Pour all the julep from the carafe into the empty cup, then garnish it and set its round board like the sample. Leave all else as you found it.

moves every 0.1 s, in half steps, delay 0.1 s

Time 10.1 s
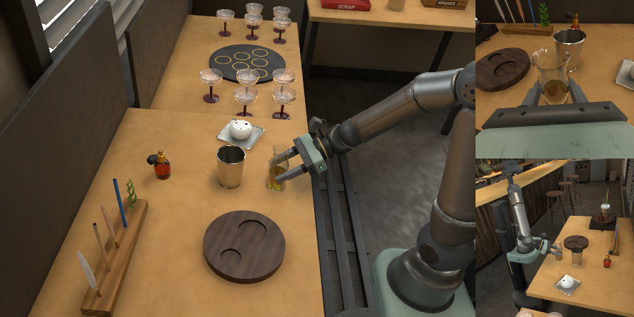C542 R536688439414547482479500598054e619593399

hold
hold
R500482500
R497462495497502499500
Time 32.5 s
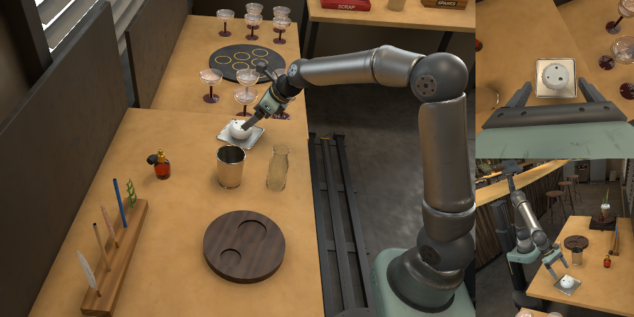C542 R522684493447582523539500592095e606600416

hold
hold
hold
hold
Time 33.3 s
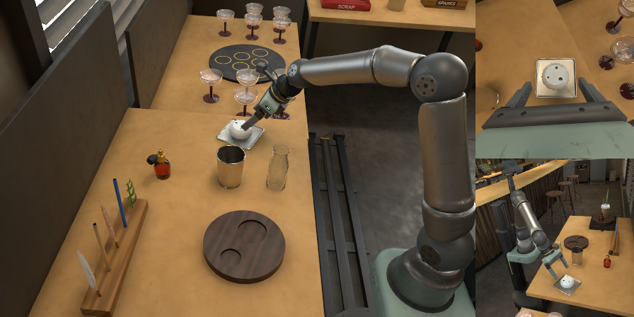C542 R522684493447582523539500592095e606600416

hold
hold
hold
hold
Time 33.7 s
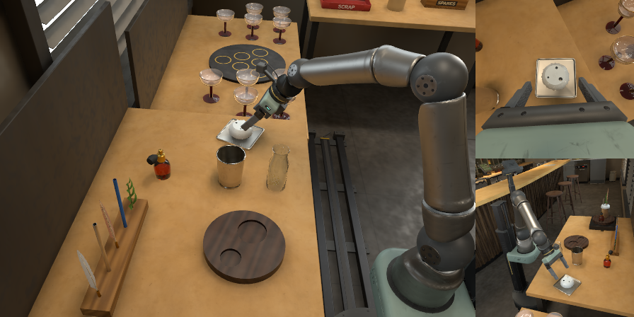C542 R522684493447582523539500592095e606600416

hold
hold
hold
hold
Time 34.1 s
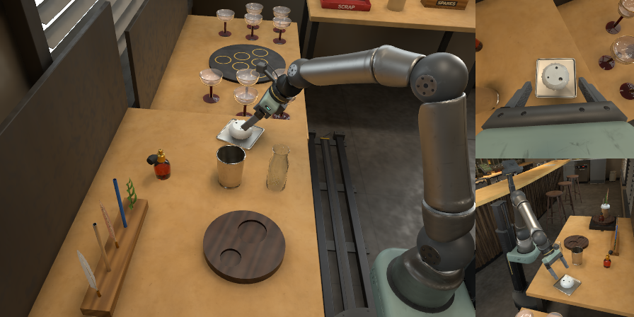C542 R522684493447582523539500592095e606600416

hold
hold
hold
hold
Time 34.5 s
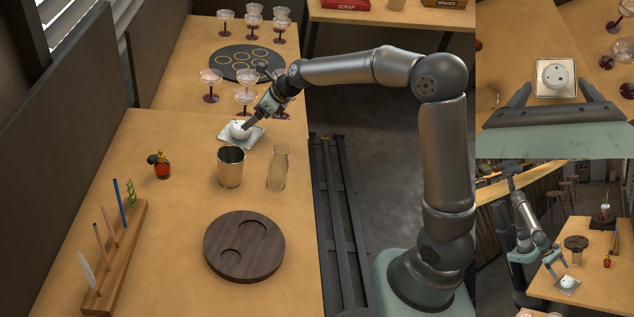C542 R522684493447582523539500592095e606600416

hold
hold
hold
hold
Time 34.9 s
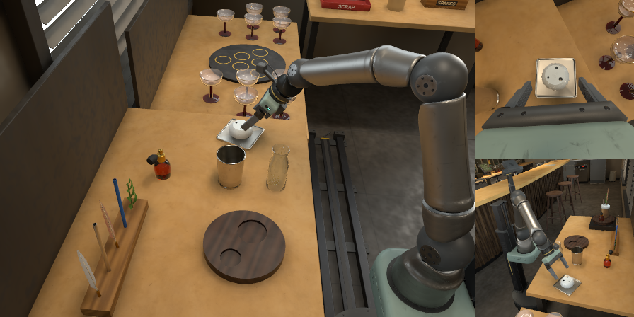C542 R522684493447582523539500592095e606600416

hold
hold
hold
hold
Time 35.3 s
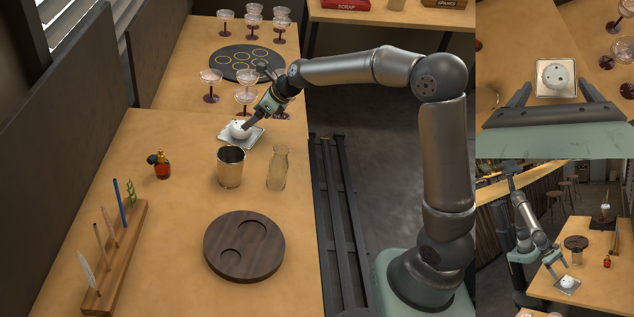C542 R522684493447582523539500592095e606600416

hold
hold
hold
hold
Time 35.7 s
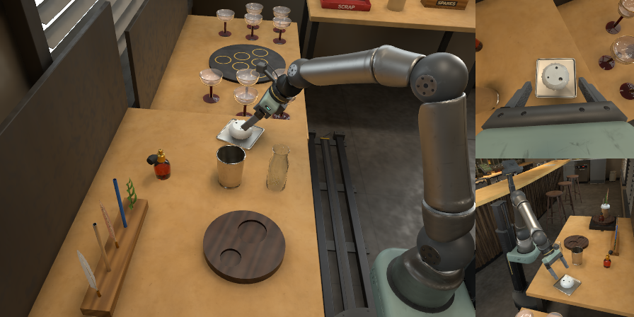C542 R522684493447582523539500592095e606600416

R493514504
R484530509500500500497
R476544514
R469550515500500500497
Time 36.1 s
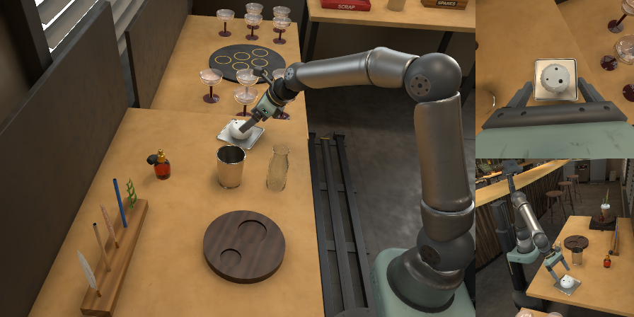C542 R519690495447582522539500592092e603603420

R473544513
R482532508
R491514505
R497504502
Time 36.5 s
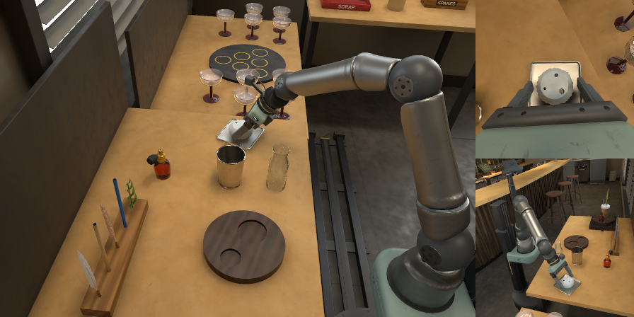C542 R515697497447582522539500592089e599606424

hold
R500500500500500500497
hold
R500500500500500500497
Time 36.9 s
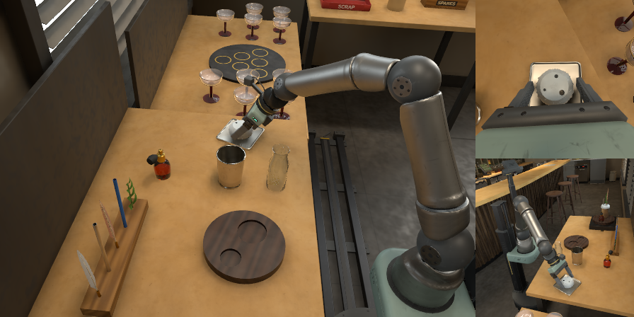C542 R515697497447582522539500592086e599607424

hold
R500500500500500500497
hold
R500500500500500500497
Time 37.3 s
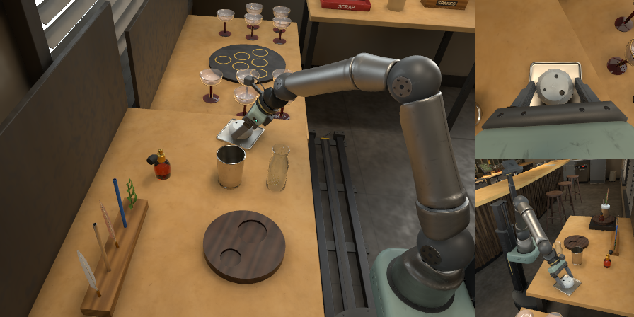C542 R515697497447582522539500592080e599607424

hold
R500500500500500500497
hold
R500500500500500500497
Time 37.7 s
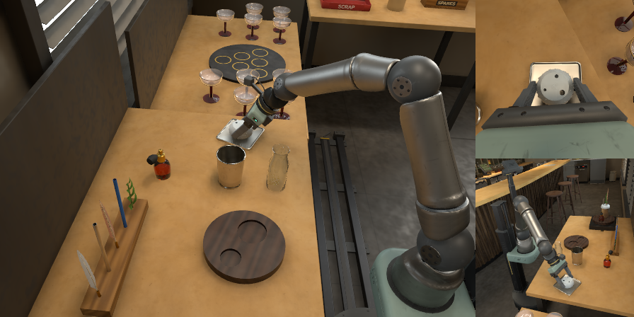C542 R515697497447582522539500592075e599607424

hold
hold
hold
hold
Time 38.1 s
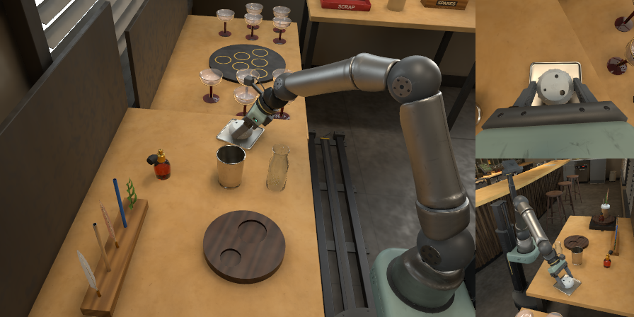C542 R515697497447582522539500592074e599607424

hold
hold
hold
hold
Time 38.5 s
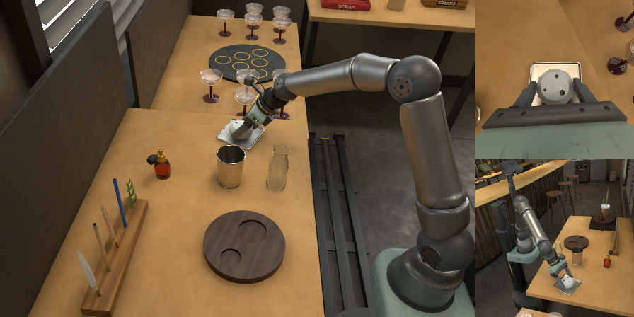C542 R515697497447582522539500592074e599607424

hold
hold
hold
hold
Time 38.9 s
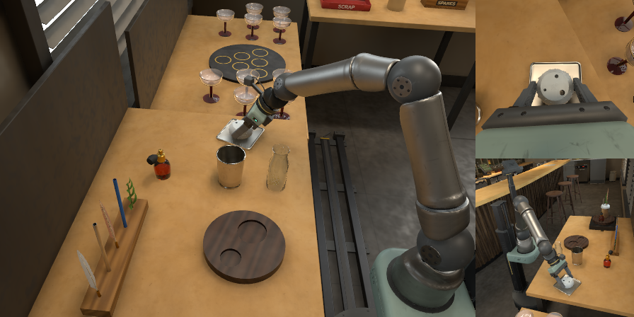C542 R515697497447582522539500592074e599607424

hold
hold
hold
hold
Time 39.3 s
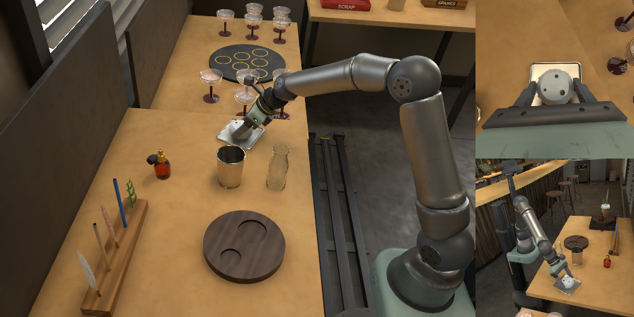C542 R515697497447582522539500592074e599607424

R502484499
R500466496
R496448477
R492440452
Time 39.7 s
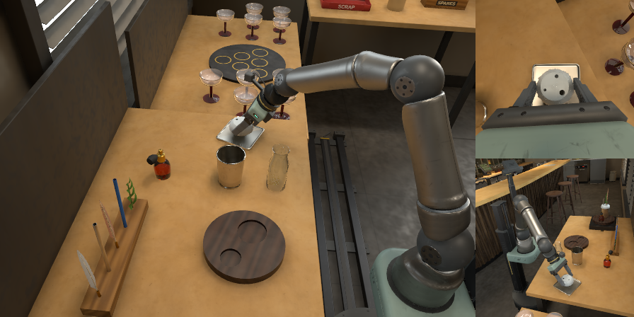C542 R514691495447582522538500592074e600604420

R490442432500498500500
R488450420
R486450416500498500500
R487444418
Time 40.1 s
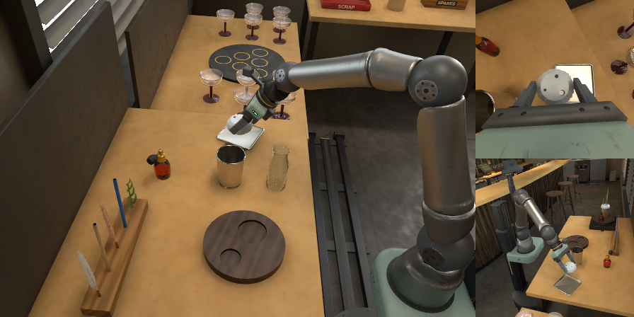C542 R512679478447582522537500593074e604598407

R489440422498498501500
R489440422498496501500
R487448418500496500500
R484464413
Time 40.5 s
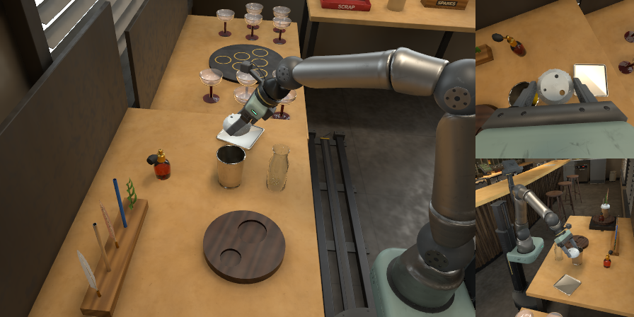C542 R509666461446581521535500594074e610594396

R485490415500498500500
R488512424
R493524454
R496528481
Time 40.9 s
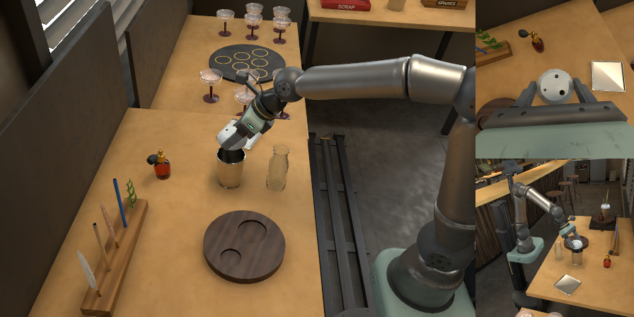C542 R506667445446581520535500594074e614592391

R500520496
R500506500500498500500
R500500500
hold
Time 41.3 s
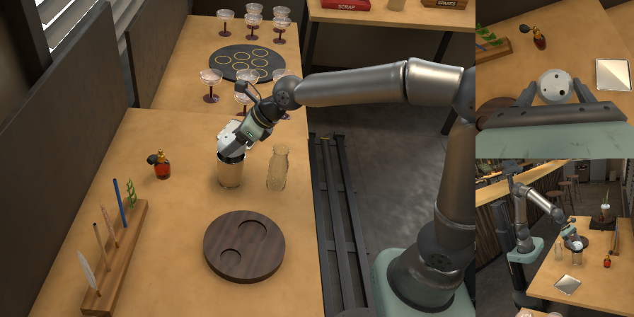C542 R506669445445581520534500594074e613593391

R500500500
hold
R500506500
R500518500
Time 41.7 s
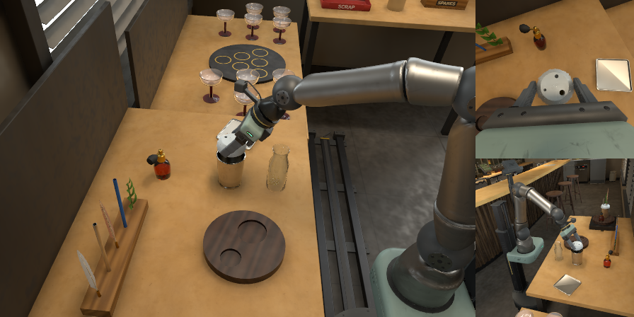C542 R506670445446581520534500594074e613593391

R500524500
R500522500
R500518500
R500512500
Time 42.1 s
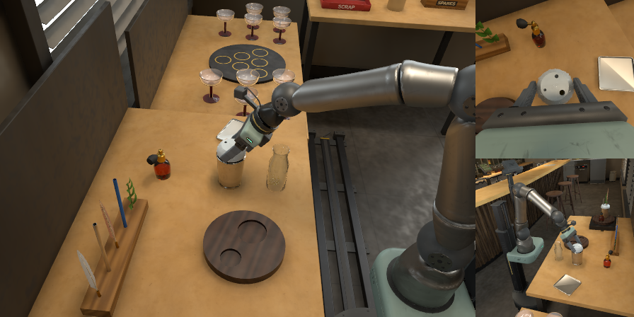C542 R506675445446582520534500594074e611593392

R500506500
hold
hold
R500502500500500500516
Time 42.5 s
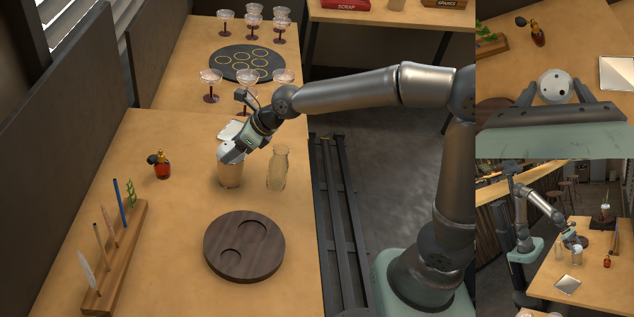C542 R506675445445581520534500594074e611593392

hold
hold
hold
R505490497
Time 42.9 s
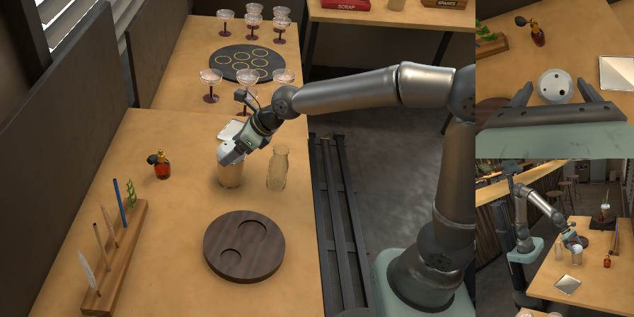C542 R506676445445581520534500594090e611593392

R513476495
R522456486500500500495
R524440473500498500500
R502444453499494503485
